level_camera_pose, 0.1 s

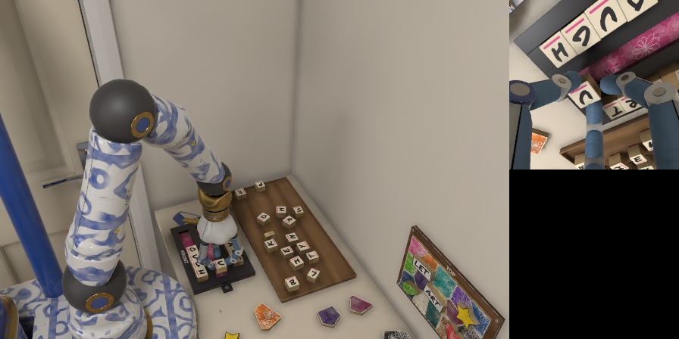R -95 888 784, -1 100 0, 66 1 75, 24, tips 0 -23 146, 14 8 144, -18 11 146. Camera 934, -1 62 79, 100 1 0
R476722446499600500566501575024t500500500i500500500m500500500

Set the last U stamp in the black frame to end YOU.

R476722446499600500565501576009t500504499m503495498
